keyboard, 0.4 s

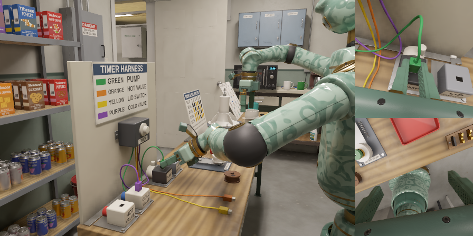R 305 183 1138, 0 100 0, 52 0 86, 110. L -42 339 877, -80 53 28, 35 3 94, 17. Camera 1192, 0 20 98, 100 0 0

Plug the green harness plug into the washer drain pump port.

L> f8 s1 x17
